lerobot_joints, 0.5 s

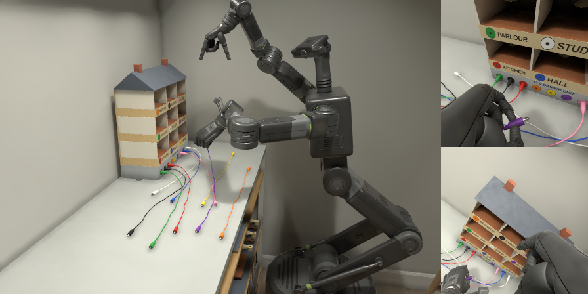R joints 137 -17 -47 34 53 -114 43, 497 83 498, 0 0 -100, 100 0 0, 72, tips 15 -12 123, 15 106 124, 6 44 74, -10 40 66, -21 39 60. L joints 97 38 -86 114 50 -84 130, 553 87 115, 26 -47 -85, -76 -64 13, 0, tips 18 -37 106, 19 -57 108, 7 -45 63, -10 -42 56, -22 -42 51. Torso joints 199. Base. Camera 157 1629 602, 19 -94 -30, -98 -20 -1
{"right_j1.pos": 136.7, "right_j2.pos": -16.7, "right_j3.pos": -46.8, "right_j4.pos": 33.6, "right_j5.pos": 53.3, "right_j6.pos": -113.6, "right_j7.pos": 43.1, "right_grip.pos": 75, "right_thumb_x.pos": 15.1, "right_thumb_y.pos": -12.3, "right_thumb_z.pos": 123.0, "right_index_x.pos": 15.3, "right_index_y.pos": 105.5, "right_index_z.pos": 123.8, "right_middle_x.pos": 6.0, "right_middle_y.pos": 43.8, "right_middle_z.pos": 74.4, "right_ring_x.pos": -9.7, "right_ring_y.pos": 40.2, "right_ring_z.pos": 66.2, "right_little_x.pos": -21.4, "right_little_y.pos": 39.2, "right_little_z.pos": 59.9, "left_j1.pos": 97.4, "left_j2.pos": 37.5, "left_j3.pos": -86.4, "left_j4.pos": 113.9, "left_j5.pos": 50.4, "left_j6.pos": -84.2, "left_j7.pos": 130.3, "left_grip.pos": 0, "left_thumb_x.pos": 17.7, "left_thumb_y.pos": -36.8, "left_thumb_z.pos": 105.7, "left_index_x.pos": 18.6, "left_index_y.pos": -56.7, "left_index_z.pos": 107.8, "left_middle_x.pos": 6.6, "left_middle_y.pos": -44.7, "left_middle_z.pos": 62.7, "left_ring_x.pos": -10.3, "left_ring_y.pos": -42.0, "left_ring_z.pos": 56.2, "left_little_x.pos": -21.7, "left_little_y.pos": -41.6, "left_little_z.pos": 51.2, "t1.pos": 198.9, "forward.pos": 0.0, "left.pos": 0.0, "turn_left.pos": 0.0}

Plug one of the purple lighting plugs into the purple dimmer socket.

{"right_j1.pos": 136.9, "right_j2.pos": -16.9, "right_j3.pos": -46.8, "right_j4.pos": 33.4, "right_j5.pos": 53.3, "right_j6.pos": -113.5, "right_j7.pos": 43.1, "right_grip.pos": 75, "right_thumb_x.pos": 14.9, "right_thumb_y.pos": -12.0, "right_thumb_z.pos": 123.1, "right_index_x.pos": 15.4, "right_index_y.pos": 105.6, "right_index_z.pos": 124.1, "right_middle_x.pos": 5.9, "right_middle_y.pos": 43.7, "right_middle_z.pos": 74.9, "right_ring_x.pos": -9.8, "right_ring_y.pos": 40.4, "right_ring_z.pos": 66.3, "right_little_x.pos": -21.0, "right_little_y.pos": 39.4, "right_little_z.pos": 60.4, "left_j1.pos": 94.7, "left_j2.pos": 11.0, "left_j3.pos": -85.9, "left_j4.pos": 81.4, "left_j5.pos": 51.2, "left_j6.pos": -97.5, "left_j7.pos": 153.6, "left_grip.pos": 0, "left_thumb_x.pos": 21.9, "left_thumb_y.pos": -62.0, "left_thumb_z.pos": 86.8, "left_index_x.pos": 24.5, "left_index_y.pos": -32.8, "left_index_z.pos": 87.8, "left_middle_x.pos": 6.6, "left_middle_y.pos": -44.4, "left_middle_z.pos": 63.2, "left_ring_x.pos": -10.7, "left_ring_y.pos": -43.2, "left_ring_z.pos": 55.6, "left_little_x.pos": -21.3, "left_little_y.pos": -41.6, "left_little_z.pos": 51.1, "t1.pos": 198.6, "forward.pos": 0.2, "left.pos": 0.0, "turn_left.pos": 0.0}
